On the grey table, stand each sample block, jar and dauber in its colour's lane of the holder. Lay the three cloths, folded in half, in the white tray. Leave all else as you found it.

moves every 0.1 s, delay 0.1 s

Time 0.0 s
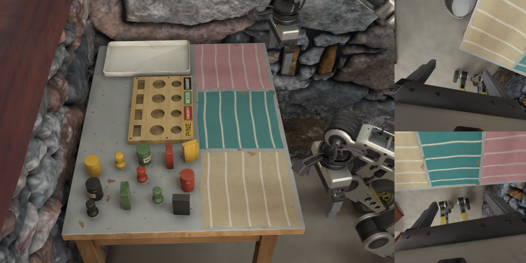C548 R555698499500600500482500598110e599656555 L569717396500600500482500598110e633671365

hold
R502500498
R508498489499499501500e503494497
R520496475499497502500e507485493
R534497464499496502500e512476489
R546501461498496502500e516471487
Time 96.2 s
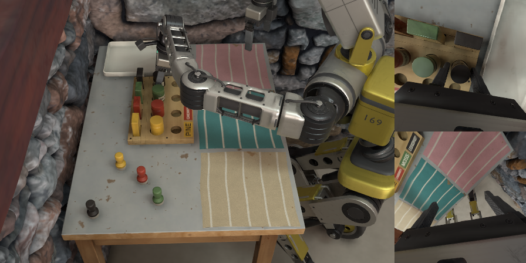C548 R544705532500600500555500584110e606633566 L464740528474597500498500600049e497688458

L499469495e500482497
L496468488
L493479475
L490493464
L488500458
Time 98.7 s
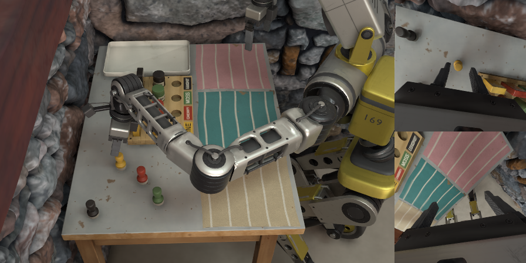C548 R544705532500600500555500584110e605633566 L441729444474597500498500600046e504687392

hold
L500500500
hold
L500500500500500500497
L500503500500500500497
L500506500
L500511499
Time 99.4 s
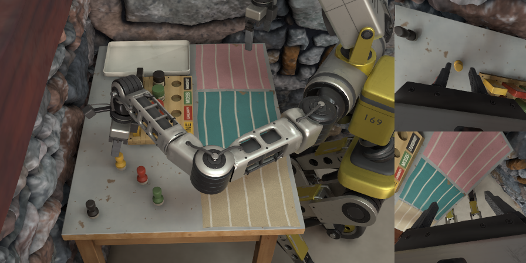C548 R544705532500600500555500584110e605633566 L441731444474597500498500600043e504688392

L500516499
L500518500
L499518500
L499518500500500500497
L500517500
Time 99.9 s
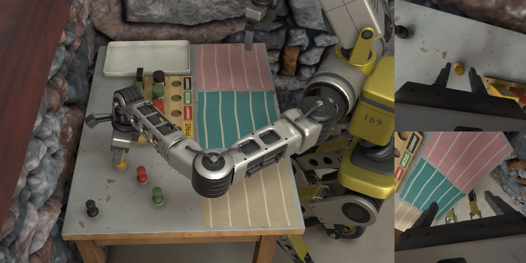C548 R544705532500600500555500584110e605633566 L441740444474597500498500600040e504690392

L500513500
L500508500
hold
L500501500
L500500500500500500470
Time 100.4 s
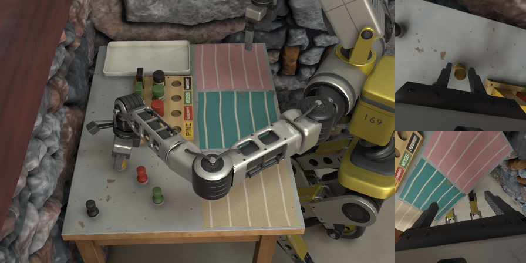C548 R544705532500600500555500584110e605633566 L441744444474597500498500600040e505691391

hold
hold
hold
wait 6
L500495500
L500489500
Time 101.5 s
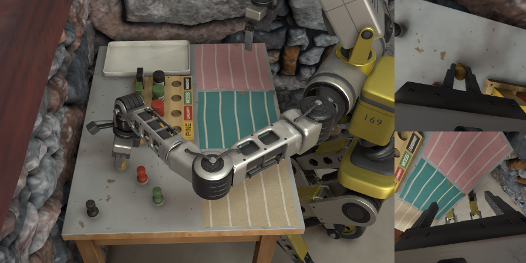C548 R544705532500600500555500584110e605633566 L441744444474597500498500600023e505691391

L500478500
L500469500e500490501
L502463502e499486503
L507462505
L518475514
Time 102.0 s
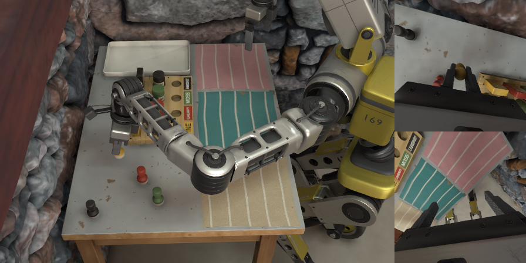C548 R544705532500600500555500584110e606633566 L442727445474597500498500600023e504686392

L529490524
L534498528
L535500529
L535501529
L535501528
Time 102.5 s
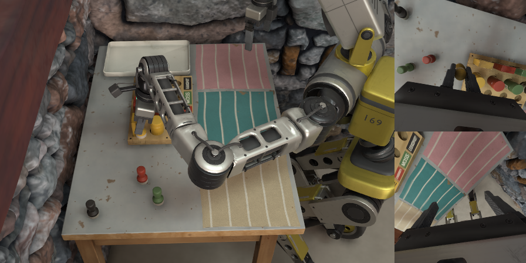C548 R544705532500600500555500584110e606633566 L460724459474596499498500600023e503685395

L535500528
L534501528e492494517
L532506527e492494518
L528512524
L518523514
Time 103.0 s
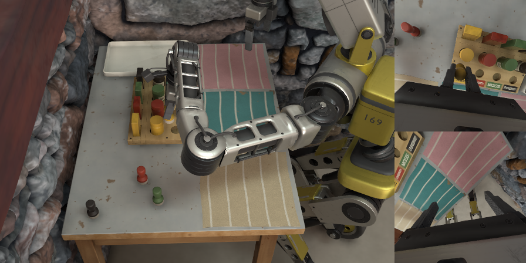C548 R544705532500600500555500584110e605633566 L478727474474596499498500600023e499684403

L506529504
L501523500
L500513500
L500506500
L500503500
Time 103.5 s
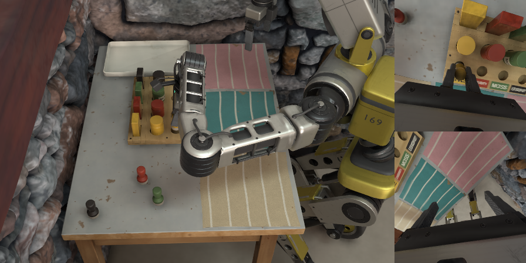C548 R544705532500600500555500584110e605633566 L480737475474597500498500600023e498687404

hold
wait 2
L500501500
L500502501
L501503501
L500503501
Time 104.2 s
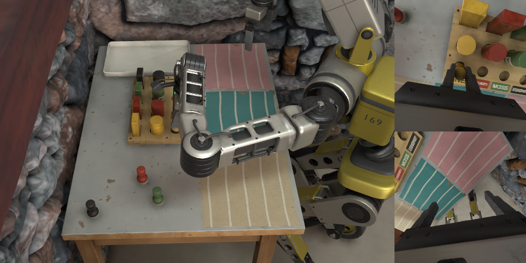C548 R544705532500600500555500584110e605633566 L480738476474597500498500600023e498688404

L500503500
L500503500
L500503500
L500503500
L500503500
